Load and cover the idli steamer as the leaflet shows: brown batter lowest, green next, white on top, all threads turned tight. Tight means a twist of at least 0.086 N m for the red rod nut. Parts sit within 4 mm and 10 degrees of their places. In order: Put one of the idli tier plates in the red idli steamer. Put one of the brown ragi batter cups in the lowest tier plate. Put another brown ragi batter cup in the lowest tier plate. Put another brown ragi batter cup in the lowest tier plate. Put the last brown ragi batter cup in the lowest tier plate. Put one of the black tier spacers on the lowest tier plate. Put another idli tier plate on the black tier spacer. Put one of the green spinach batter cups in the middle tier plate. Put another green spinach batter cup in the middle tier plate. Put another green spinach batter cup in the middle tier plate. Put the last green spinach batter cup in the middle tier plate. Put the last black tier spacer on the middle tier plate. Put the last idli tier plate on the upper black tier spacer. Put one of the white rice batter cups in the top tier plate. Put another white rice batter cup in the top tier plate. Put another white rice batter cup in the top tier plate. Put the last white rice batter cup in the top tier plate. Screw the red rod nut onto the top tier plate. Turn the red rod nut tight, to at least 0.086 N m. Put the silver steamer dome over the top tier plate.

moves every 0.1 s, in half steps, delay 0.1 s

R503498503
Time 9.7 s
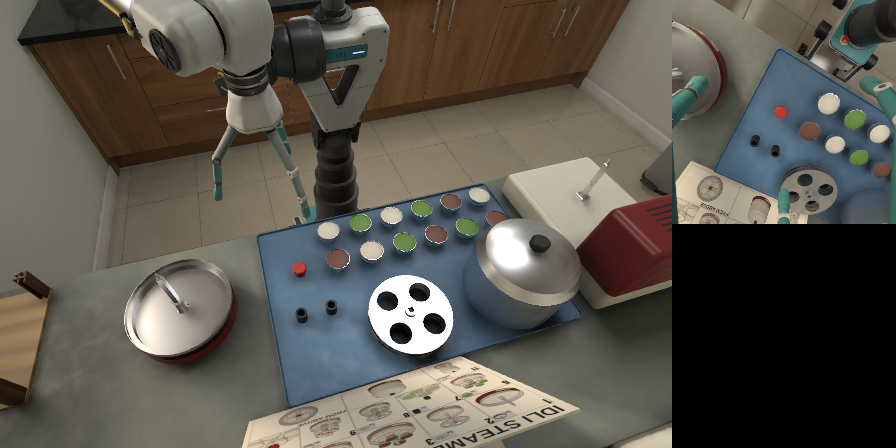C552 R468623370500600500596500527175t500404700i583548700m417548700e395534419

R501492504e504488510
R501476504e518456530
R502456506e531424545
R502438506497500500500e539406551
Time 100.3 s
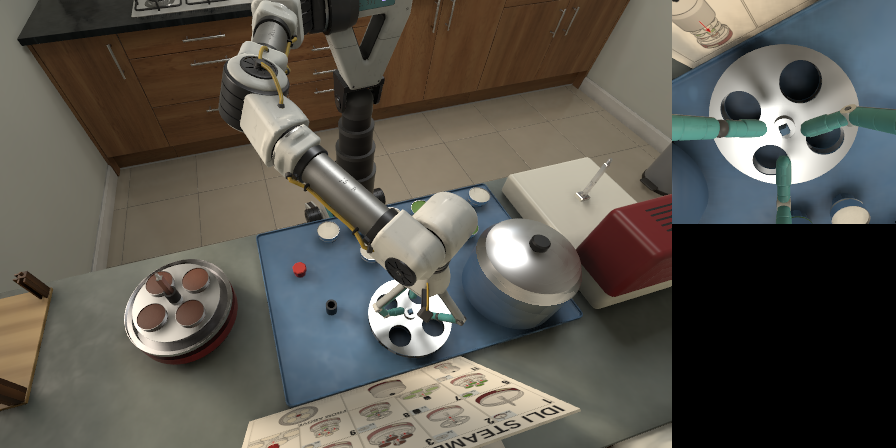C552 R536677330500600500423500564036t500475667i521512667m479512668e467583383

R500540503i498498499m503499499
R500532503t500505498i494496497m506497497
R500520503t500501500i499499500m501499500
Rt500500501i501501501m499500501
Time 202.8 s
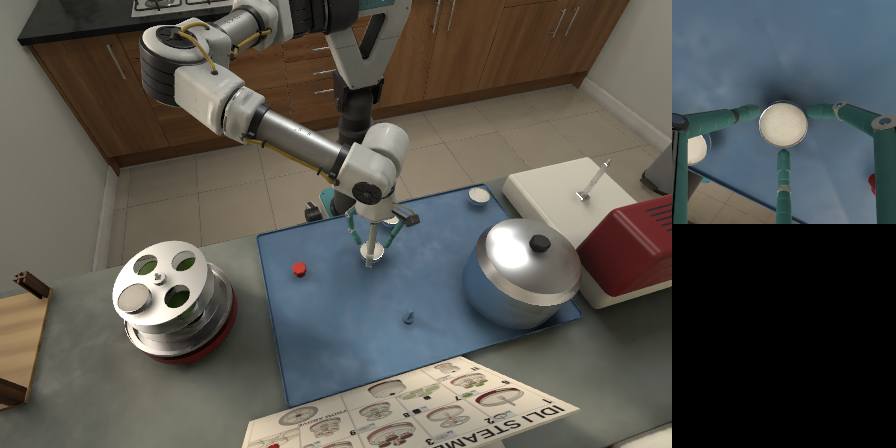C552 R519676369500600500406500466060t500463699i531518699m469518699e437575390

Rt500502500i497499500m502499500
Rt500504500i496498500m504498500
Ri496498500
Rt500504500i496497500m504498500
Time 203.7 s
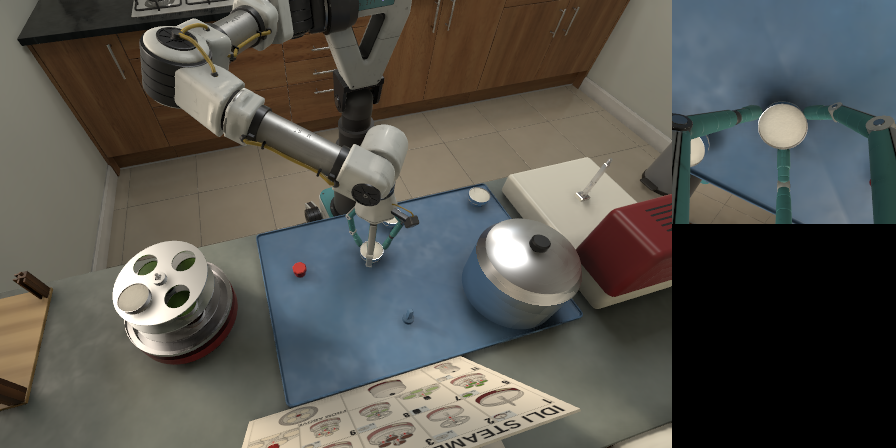C552 R518677369500600500406500466051t500466700i527515700m473515700e437575390

R503498503m511495497
Rt500508498i490493497
hold
hold
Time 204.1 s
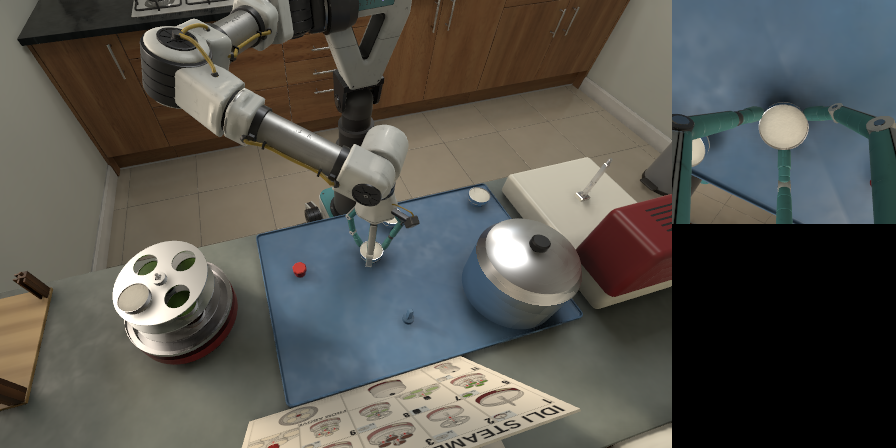C552 R519677369500600500406500466049t500469699i526515699m474515699e437575390

R501484502m510494498
R500468503
R496440501
R486416499e475466517
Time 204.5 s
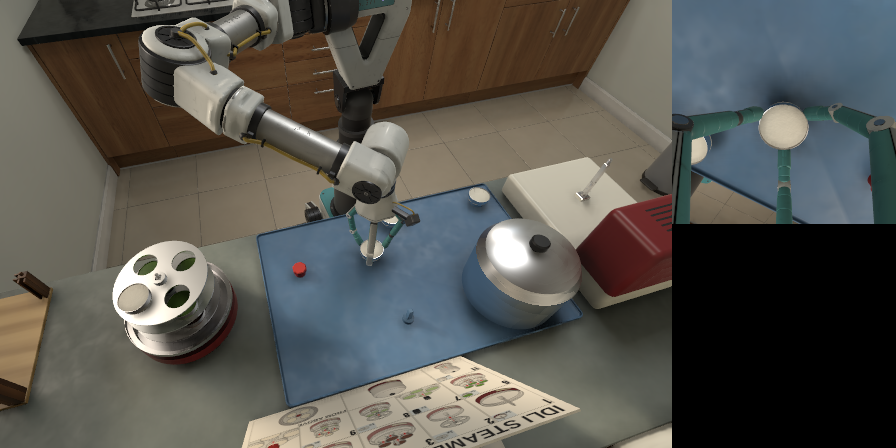C552 R519675369500600500406500466049t500469699i526515699m474515699e437575390

R462398493
R437392486
R411398480
R391408476
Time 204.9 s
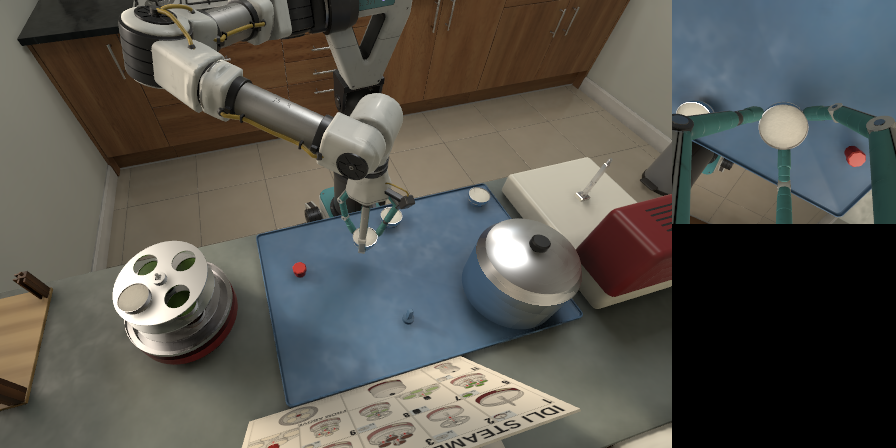C552 R512660367500600499406500466049t500469699i526515699m474515699e431569394

R380422472
R373432470e408506562
R369442469501500502500e414512562
R367448470e419516563
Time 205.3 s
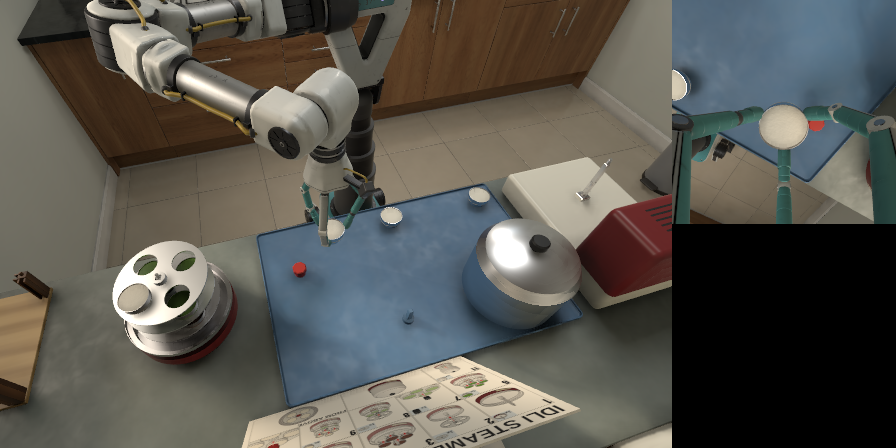C552 R493647362501600500406501466049t500469699i526515699m474515699e416569403

R366454468e429518559
R363458468
R363460468
R363462468
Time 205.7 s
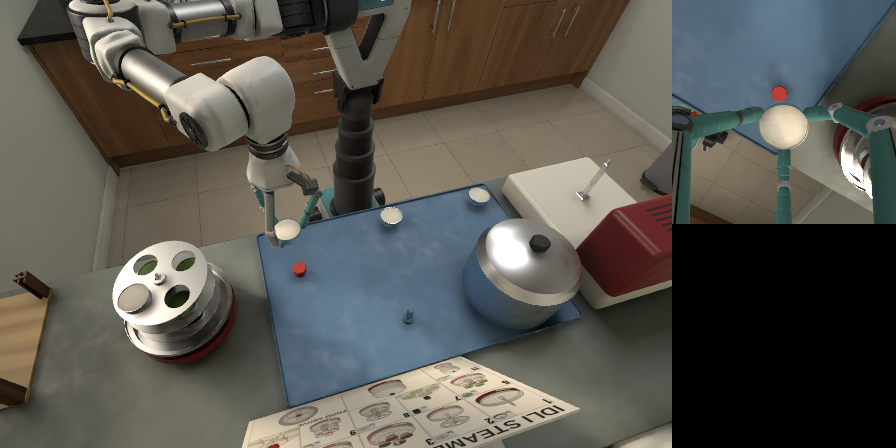C552 R472641357501600500406501466048t500469699i526515699m474515699e404571412

R362462467
R362464467
R360466468
R360468468
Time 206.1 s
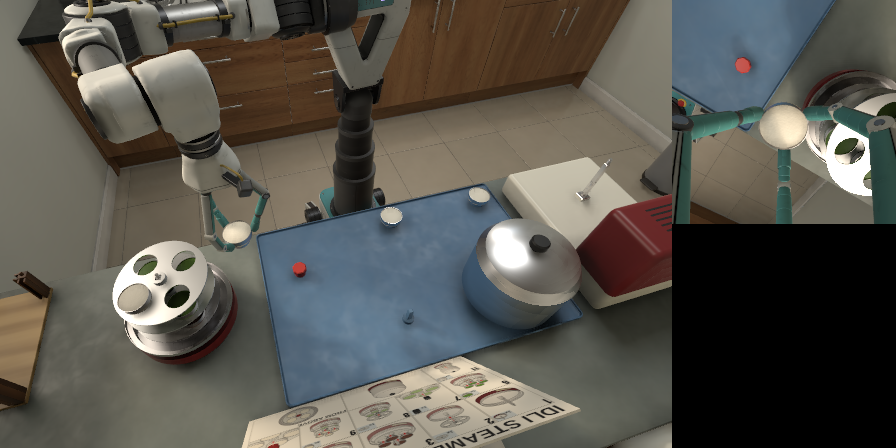C552 R449635351501600500406501466048t500469699i526515699m474515699e396575420

R360472468e480512526
R360478468e484506522
R362486467e489502515
R367496470
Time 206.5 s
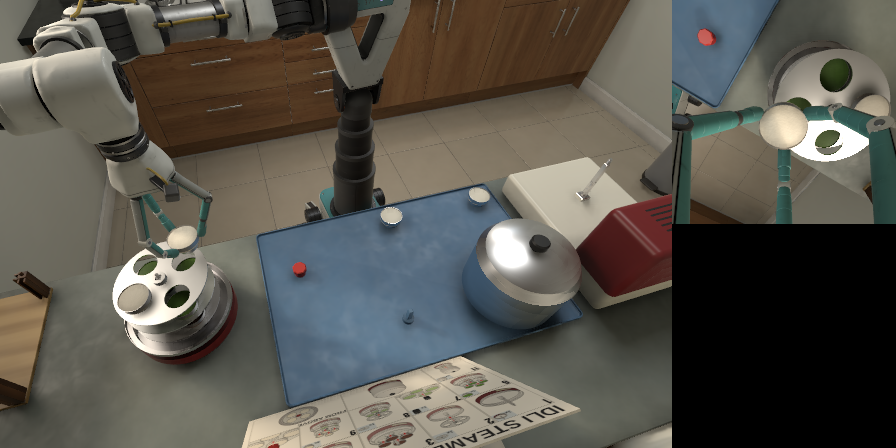C552 R427631345501600500406501466048t500469699i526515699m474515699e392578425

R392516477
R422534483
R457546493
R479548497
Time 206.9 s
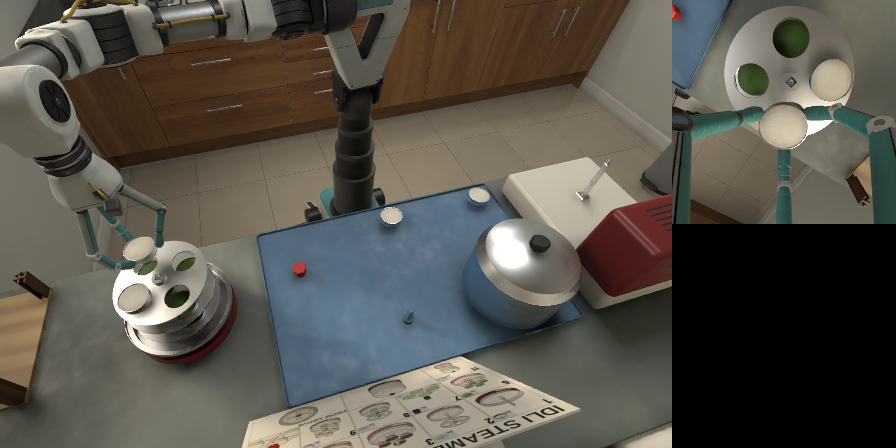C552 R410634341501600500406501466048t500469699i526515699m474515699e391579427

R493546501
R500540503
R503526503
hold
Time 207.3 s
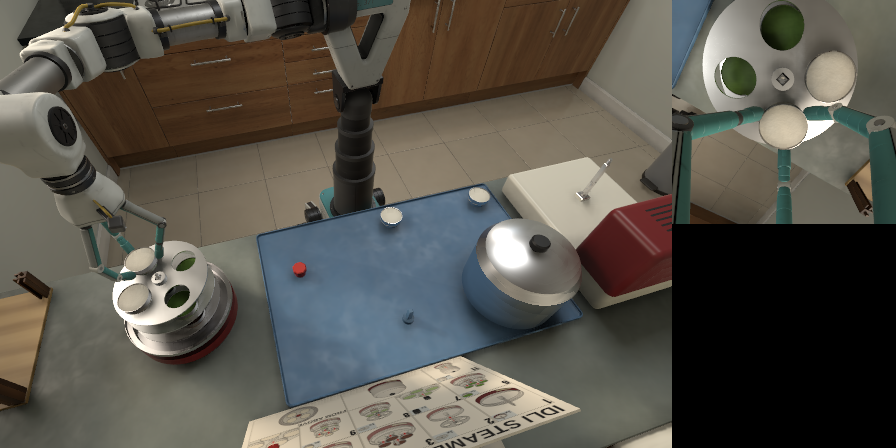C552 R408642341500600500406500466048t500469699i526515699m474515699e390581428

hold
hold
hold
R501498504500498500500t500504500i495496499m505497499
Rt500500501i500500501m500500501
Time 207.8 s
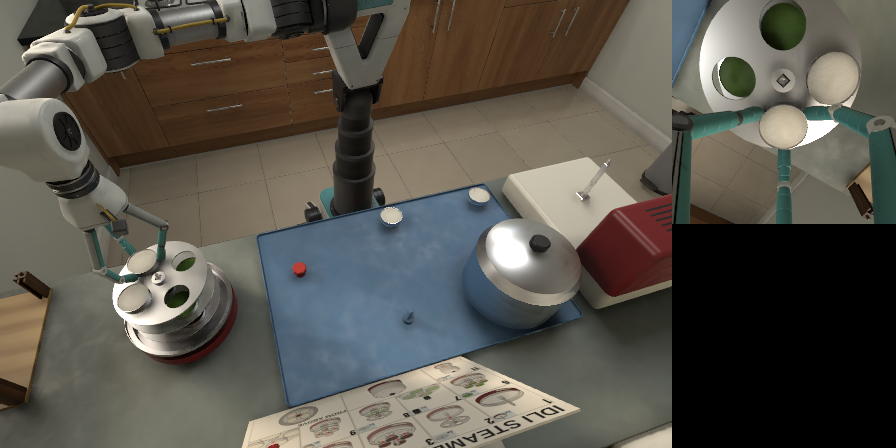C552 R408643341500600500406500466048t500469699i526515699m474515699e390581428

Rt500499500i501500500m499500500
Rt500499500i501501500m499501500
R503496503t500498499i502501499m498501499
Rt500497500m498501500
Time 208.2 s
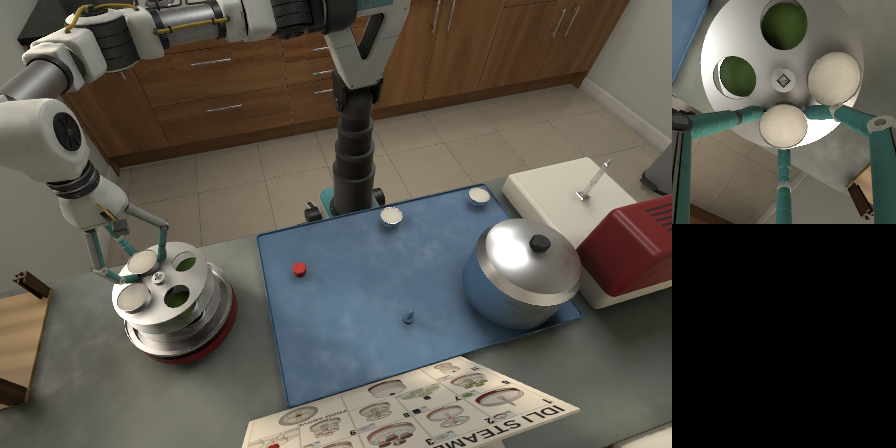C552 R408643341500600500406500465052t500467699i528516700m473516700e390582428

Rt500495500i505503500m495503500
hold
hold
hold
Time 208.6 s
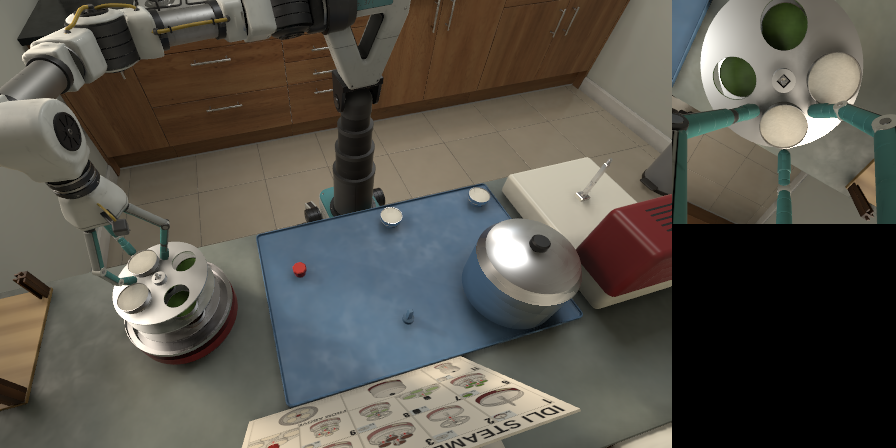C552 R409643341500600500406500465062t500462699i532519700m468519700e390581428

R501490504m499500500
R501478504
R507460505
R516442510500496500500
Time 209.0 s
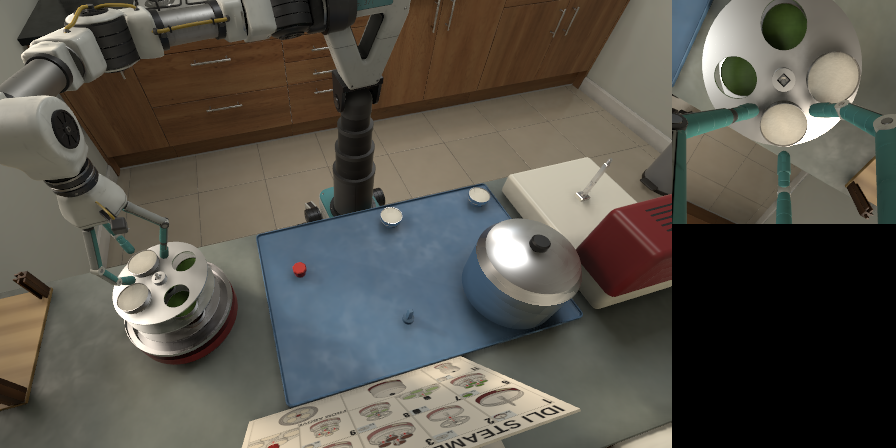C552 R408642341500600500406500465064t500462699i533519700m467519700e390581428

R543440521500492500500
R576454535500488500500
R604474549500486500500
R622494558500484500500
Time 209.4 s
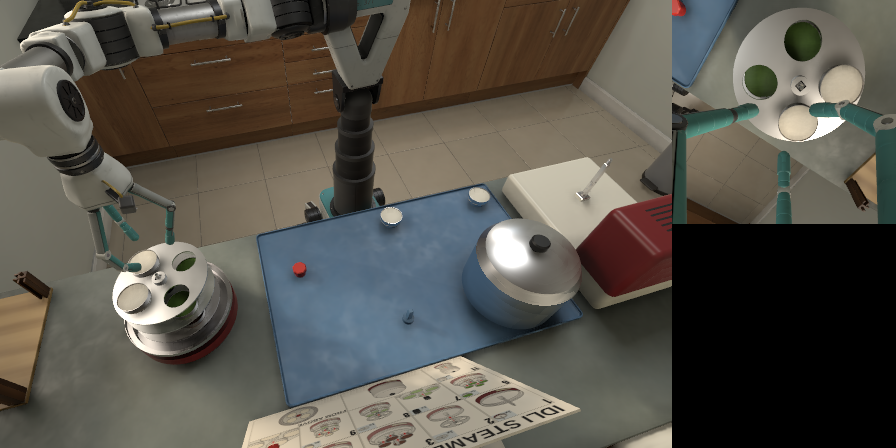C552 R416634344500600500408500461064t500462699i533519700m467519700e390580428

R629508560500484500500
R633516561502484499500e506494495
R633522561502484499500
R633524561502484499500
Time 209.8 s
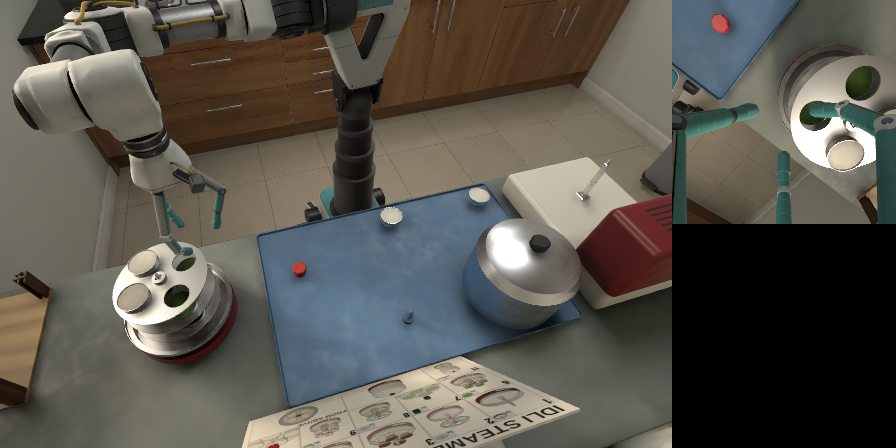C552 R436636352499600500412499453064t500462699i533519700m467519700e390580428

R632528563502486499500
R632530563500486497500
R632532563500486497500e528480468
R631532561500486497500e531480462
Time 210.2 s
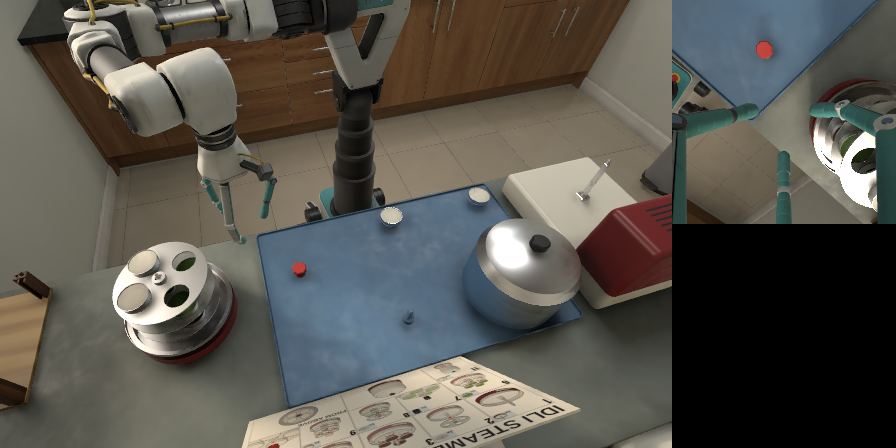C552 R457640362499600500416499446064t500462699i533519700m467519700e393578424

R631532561502486499500e538476456
R631532561502486499500e550474448
R631532561502486499500
R631532561500486497500
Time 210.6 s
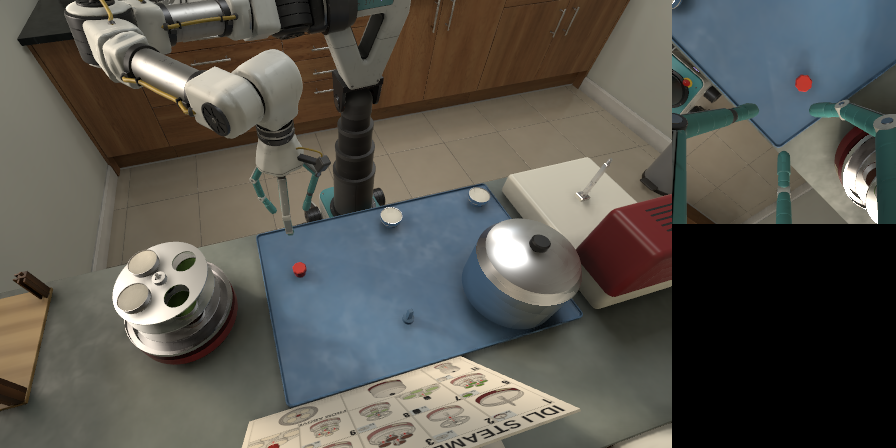C552 R477646371499600500420499440064t500462699i533519700m467519700e400573416

R631534561500486497500
R631534561499486498500
R631536561500486500500e594476434
R631538561502484499500e601480436
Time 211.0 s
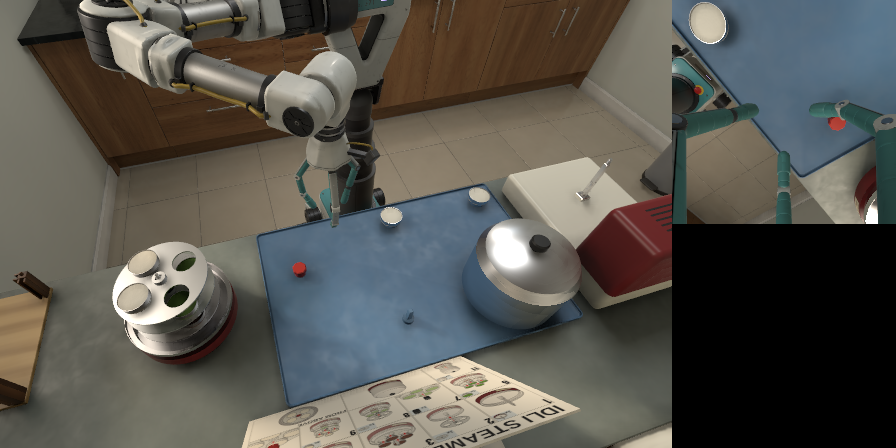C552 R498651380499600500425499434064t500462699i533519700m467519700e412569406

R629540560500484497500e605482440
R628544561500484497500
R619544558500486497500
R609546551500486497500
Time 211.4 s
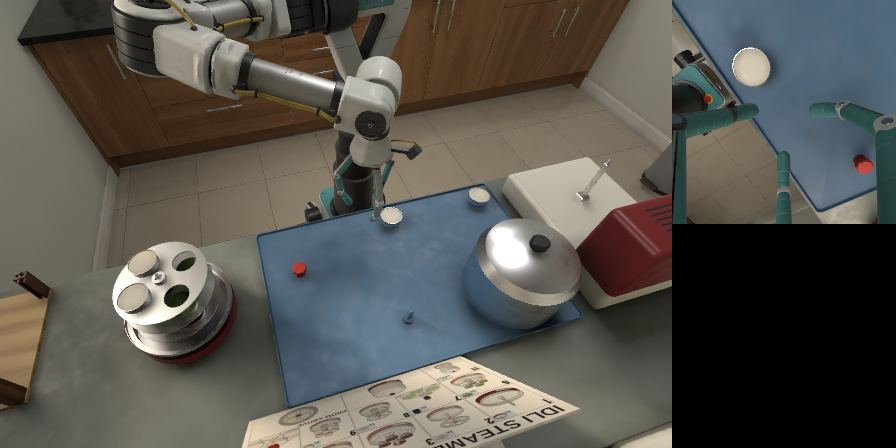C552 R518658388499600500431500428064t500462699i533519700m467519700e430565395

R587544541499488498500
R560540530
R536528519499494498500
R518516511
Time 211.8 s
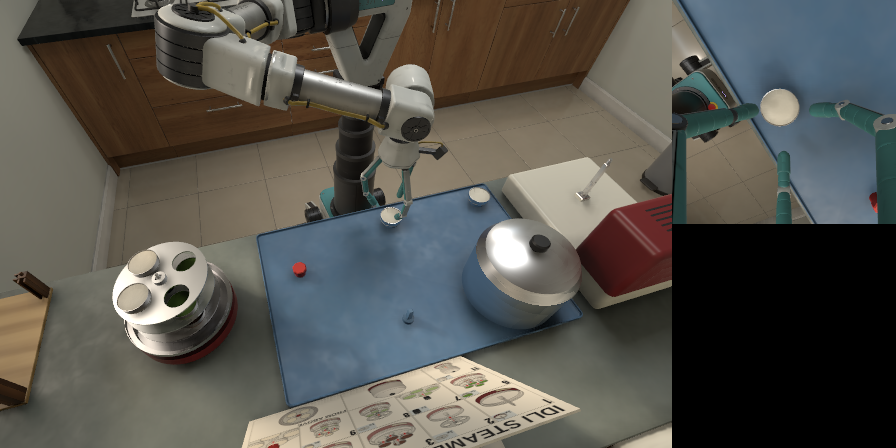C552 R531665394500600500435500424064t500462699i533519700m467519700e446567388

hold
hold
hold
hold
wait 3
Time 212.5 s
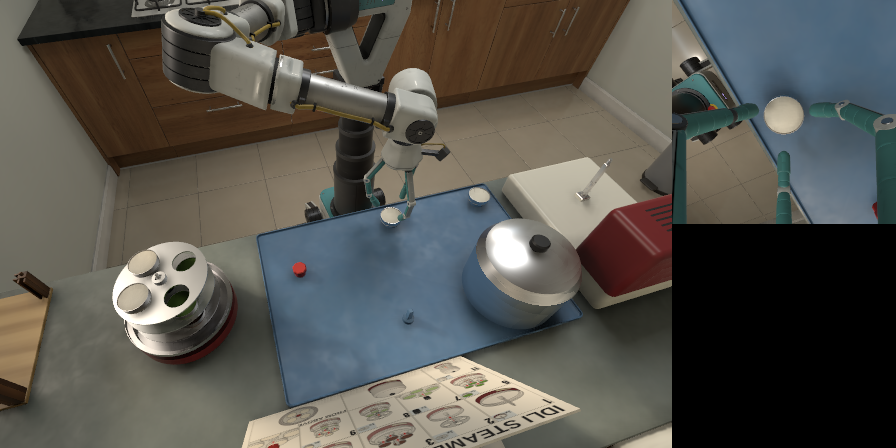C552 R533667395500600500436500423064t500462699i533519700m467519700e448568387

R500500503
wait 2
R501508502
R500520500
R498536501
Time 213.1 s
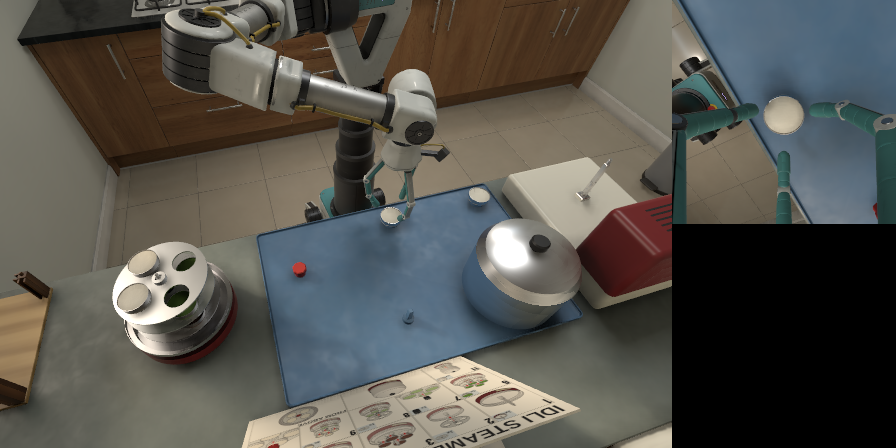C552 R533668395500600500436500423064t500462699i533519700m467519700e448568387

R498548501i499499500m501500500e503522495
R498546501t500505500i494496499m506497499e506522495
R501538502500500500500t500501500i499499500m501499500e502518496
R501522502e500514497
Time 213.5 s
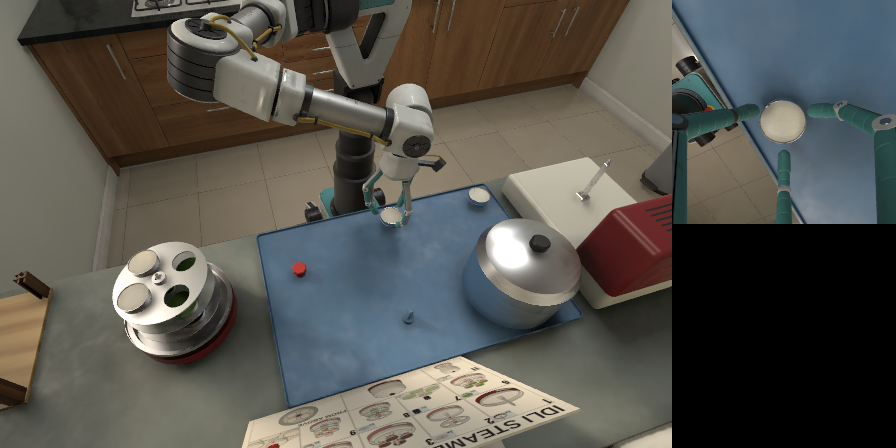C552 R532675395500600500436500423057t500464699i530517699m470517699e449571387

R500512503e497508500
Rm499501500
R501500504t500502500i497499500m503499500
Rt500505500i495498500m505498500
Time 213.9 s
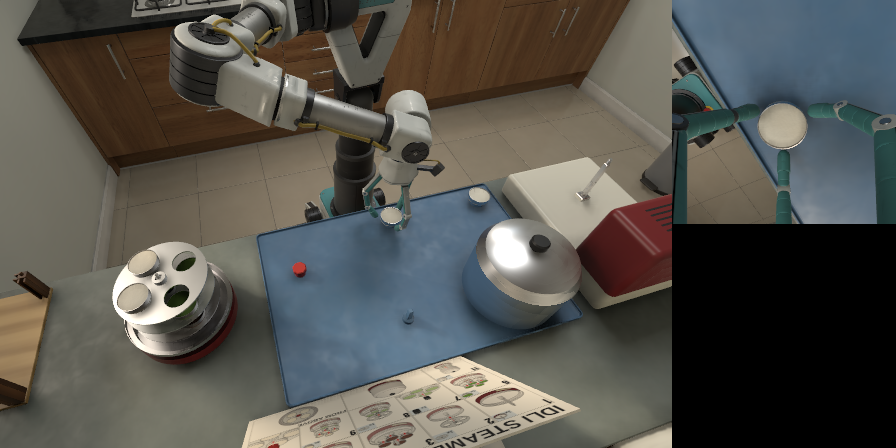C552 R532677395500600500436500423061t500463699i532518700m468518700e450572386

Ri495497500
Rt500505500i495497500m504497500
Rt500499500i500499500m504497500
Rm504497500
Rt500504500i495497499m504498499
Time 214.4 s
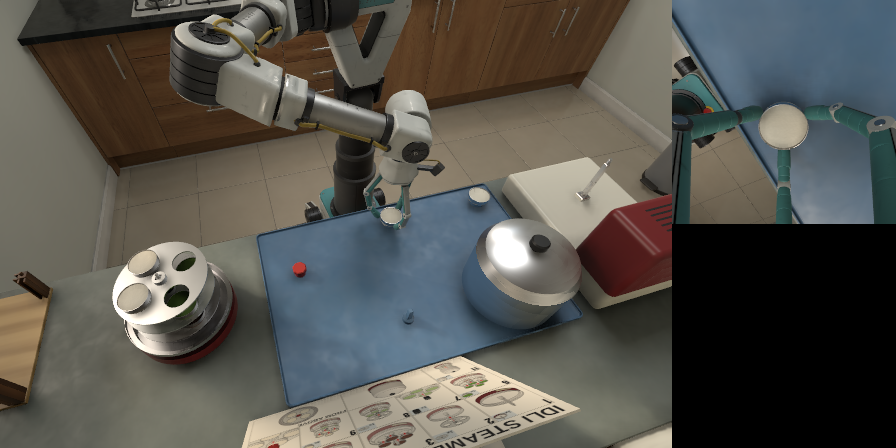C552 R532677395500600500436500423051t500466699i528516700m474515700e450572386

Rt500509498i489494497m509495497
Rt500510498i487493497m510494497
Rm511494497
hold
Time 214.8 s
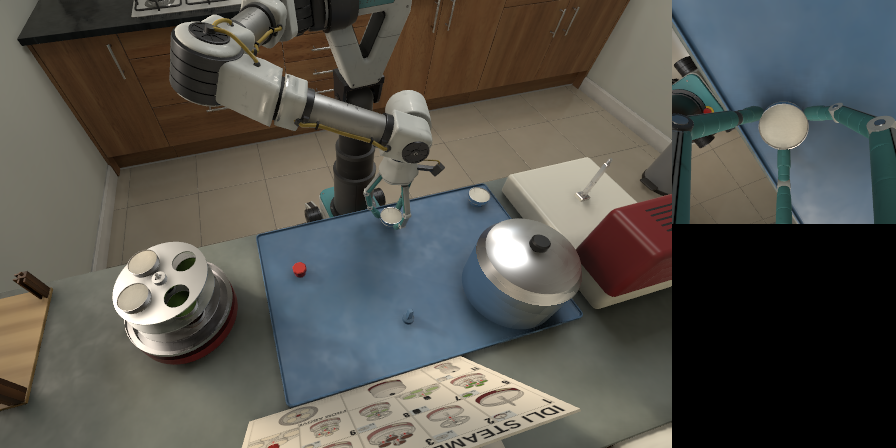C552 R532677395500600500436500423048t500468699i527516700m475514699e450572386

hold
R501484502
R498470501
R489446496
R474428488
R445418474
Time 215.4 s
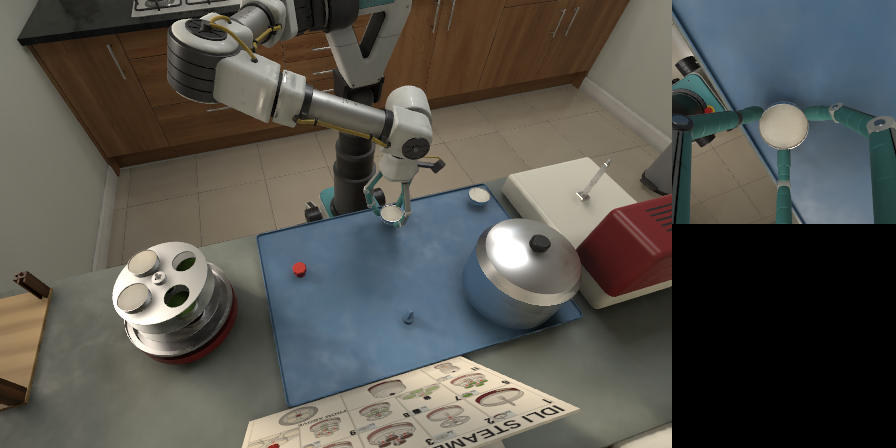C552 R532674395500600500436500423048t500468699i527516700m475514699e449571387

R419420462
R397426452501500502500e379486550
R384434447e380492557
R379442444e384500562
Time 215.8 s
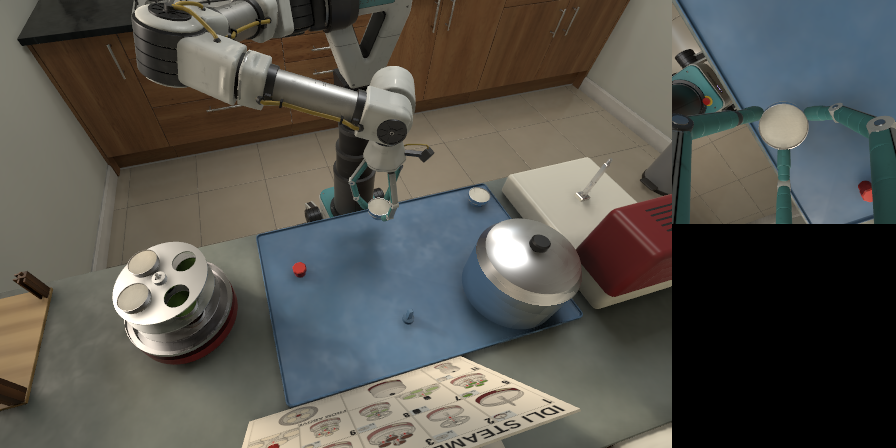C552 R521662389501600500436500423048t500468699i527516700m475514699e435567392

R379446444
R378450442
R376452441
R375456442
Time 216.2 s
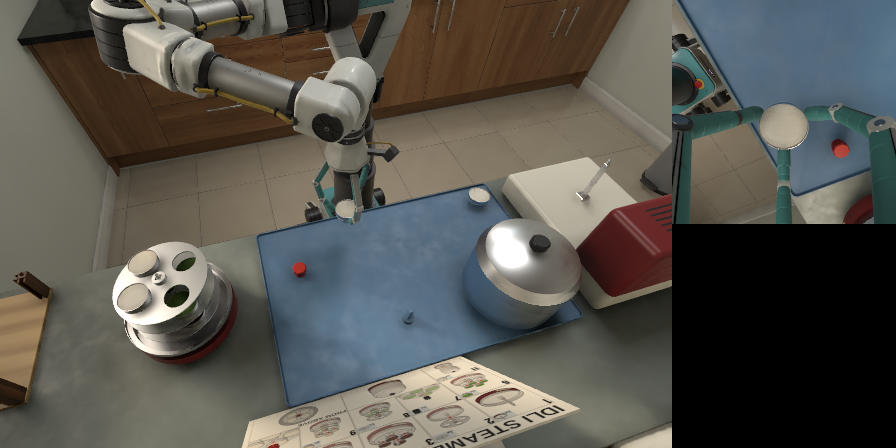C552 R502653380501600500436501423048t500468699i527516700m475514699e417568402

R374456441e423520564
R375458442m511495497
R375458442
R376458441
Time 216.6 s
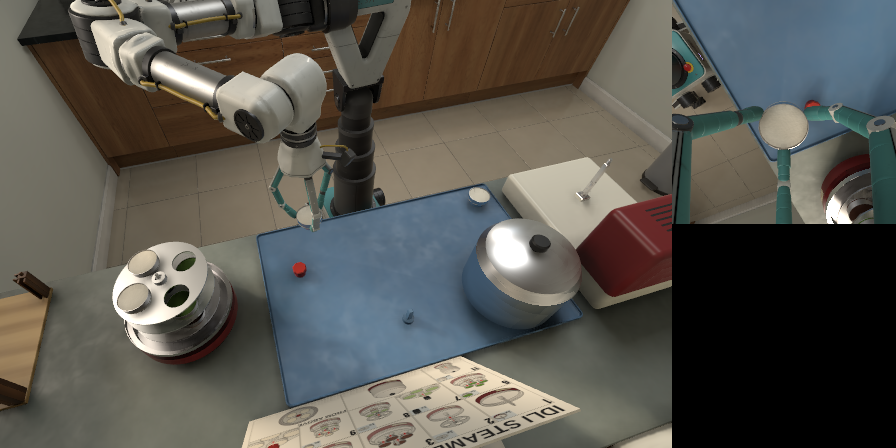C552 R482646370501600501436501423048t500468699i527516700m475515699e404571412

R374458441
R374458441
R374460441
R374464441e478508527
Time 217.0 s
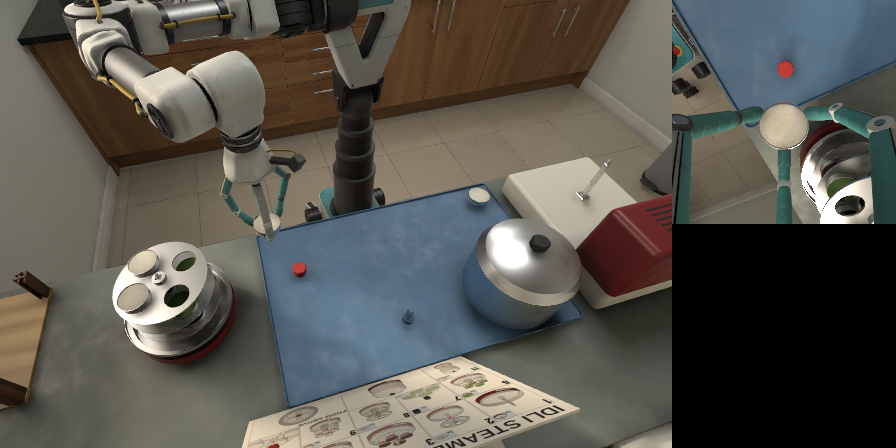C552 R462640360501600501436501423048t500468699i527516700m475515699e396575420

R374466441
R375470442
R379478444
R400494452
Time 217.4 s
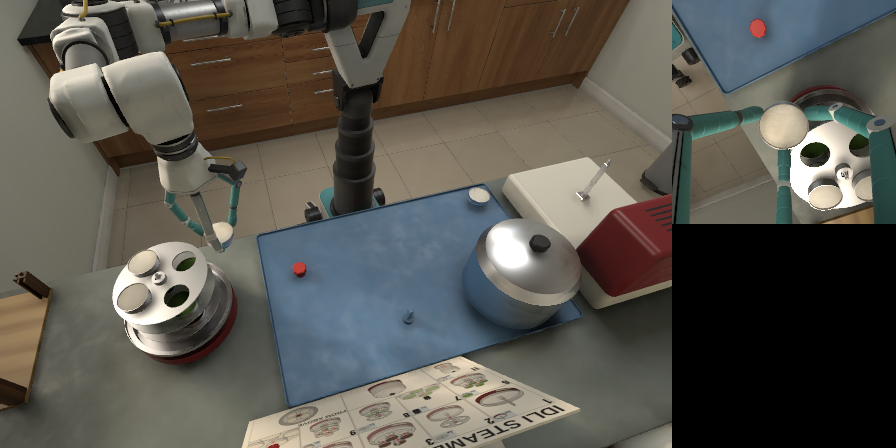C552 R441635350501600501436501423048t500468699i527516700m475515699e393576424

R424512465
R454530481
R478540493
R493542498
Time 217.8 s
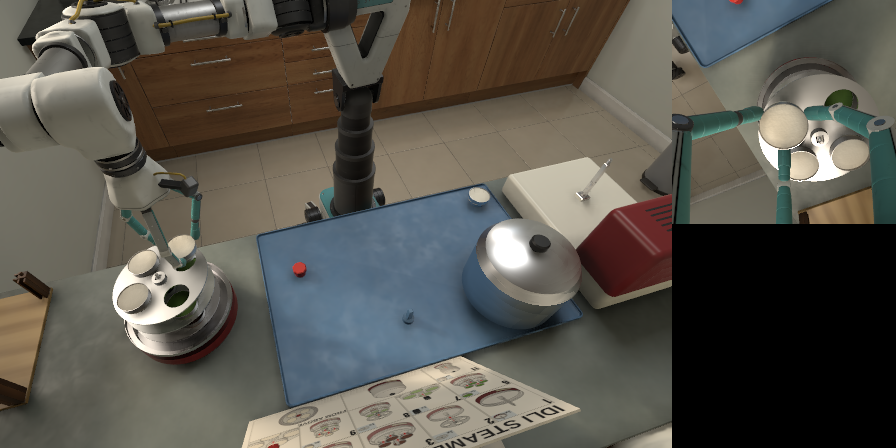C552 R427636343500600501436501423048t500468699i527516700m475515699e393577424

R500538503
R501526502
hold
hold
